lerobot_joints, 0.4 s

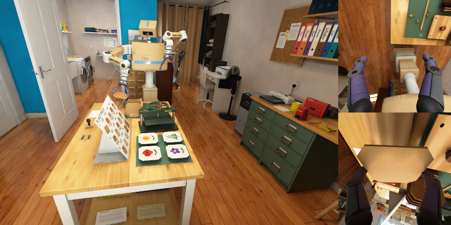R joints 77 40 -97 100 -81 -38 65, 435 -349 937, 34 -27 -90, 10 96 -26, 126, tips 0 -71 147, 0 71 147. L joints 124 10 -104 90 -83 33 -102, 389 127 1183, 0 0 -100, 0 -100 0, 126, tips 0 75 146, 0 -74 147. Torso joints 616. Base. Camera 2026 -308 1464, -87 25 -41, 26 97 5
{"right_j1.pos": 77.1, "right_j2.pos": 39.6, "right_j3.pos": -97.2, "right_j4.pos": 100.4, "right_j5.pos": -81.3, "right_j6.pos": -38.2, "right_j7.pos": 65.0, "right_grip.pos": 100, "right_thumb_x.pos": 0.0, "right_thumb_y.pos": -71.3, "right_thumb_z.pos": 146.9, "right_index_x.pos": 0.0, "right_index_y.pos": 70.9, "right_index_z.pos": 147.1, "left_j1.pos": 123.8, "left_j2.pos": 10.0, "left_j3.pos": -104.1, "left_j4.pos": 89.8, "left_j5.pos": -82.7, "left_j6.pos": 32.9, "left_j7.pos": -102.3, "left_grip.pos": 100, "left_thumb_x.pos": 0.0, "left_thumb_y.pos": 74.6, "left_thumb_z.pos": 146.0, "left_index_x.pos": 0.0, "left_index_y.pos": -74.1, "left_index_z.pos": 146.5, "t1.pos": 616.3, "forward.pos": 0.0, "left.pos": 0.0, "turn_left.pos": 0.0}

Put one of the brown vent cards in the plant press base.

{"right_j1.pos": 86.9, "right_j2.pos": 32.5, "right_j3.pos": -115.2, "right_j4.pos": 94.4, "right_j5.pos": -78.6, "right_j6.pos": -24.5, "right_j7.pos": 106.0, "right_grip.pos": 88, "right_thumb_x.pos": 0.0, "right_thumb_y.pos": -60.0, "right_thumb_z.pos": 149.9, "right_index_x.pos": 0.0, "right_index_y.pos": 53.3, "right_index_z.pos": 151.4, "left_j1.pos": 123.7, "left_j2.pos": 10.1, "left_j3.pos": -104.1, "left_j4.pos": 89.9, "left_j5.pos": -82.6, "left_j6.pos": 32.8, "left_j7.pos": -102.2, "left_grip.pos": 100, "left_thumb_x.pos": 0.0, "left_thumb_y.pos": 74.6, "left_thumb_z.pos": 146.0, "left_index_x.pos": 0.0, "left_index_y.pos": -74.1, "left_index_z.pos": 146.5, "t1.pos": 617.1, "forward.pos": 0.0, "left.pos": -0.1, "turn_left.pos": 0.0}
